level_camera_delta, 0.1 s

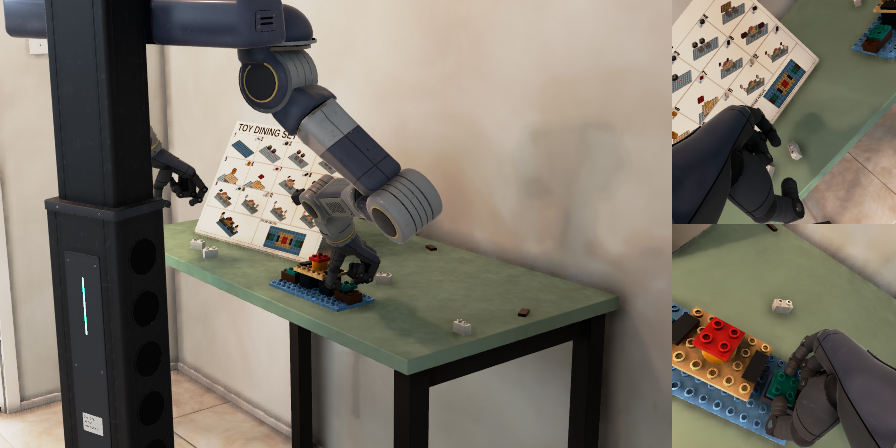R 15 624 1958, -18 98 11, 77 7 63, 16, tips 17 25 107, 17 67 108, 6 44 65, -10 42 58, -22 41 53. L -348 524 2239, 0 100 0, -93 0 -36, 25, tips 16 -19 106, 16 -74 108, 7 -44 74, -10 -40 66, -21 -39 59. Base. Camera 1413, 0 24 97, 100 1 0

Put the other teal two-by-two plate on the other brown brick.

R499503500500500500485t500503498i501495498m500500500r500500499l500500500 L500500500500500500501t500500500i500500500m500500500r500500500l500500500 B500500500
